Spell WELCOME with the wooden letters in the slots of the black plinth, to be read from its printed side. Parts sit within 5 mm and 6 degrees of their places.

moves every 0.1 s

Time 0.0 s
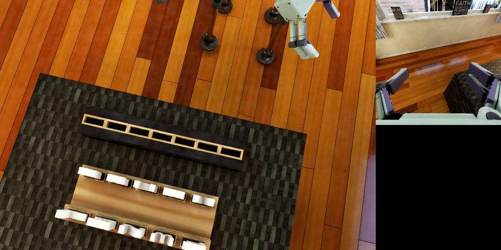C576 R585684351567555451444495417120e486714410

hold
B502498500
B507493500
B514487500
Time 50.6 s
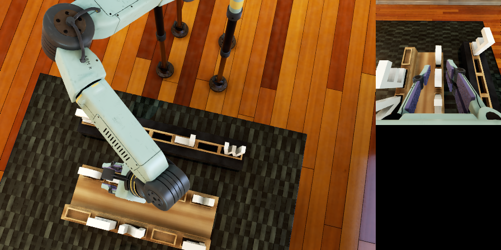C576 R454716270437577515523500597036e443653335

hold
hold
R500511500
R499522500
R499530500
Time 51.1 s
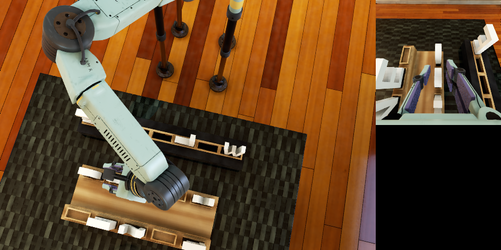C576 R454720270438577515523500597036e443655334

R500531500500500500464
R501524500
R500514500
R500505500
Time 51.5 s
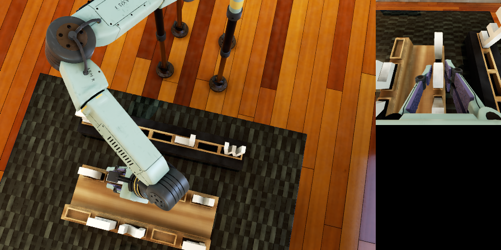C576 R454730270438577515523500597024e442660333

hold
R500500500
hold
hold
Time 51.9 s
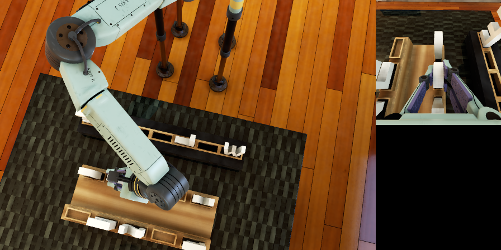C576 R454730270438577515523500597017e442660333

hold
R500494500500499500500
R500488500500496500500
R500485499500491500500
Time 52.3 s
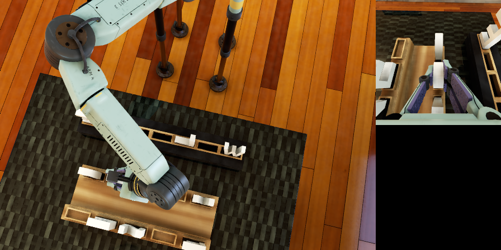C576 R454728270437577513521500598017e442658333

R500487499500486500500
R500488499500482500500
R500487499500481500500
R500487499500480500500
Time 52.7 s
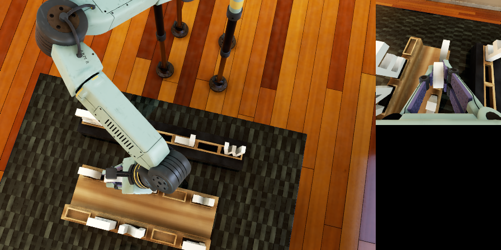C576 R454723270436577498497500600017e439653339

R500487499500480500500
R500488500500480500500e486494521
R501487500500480500500e482503522
R501488500500479500500e482505523
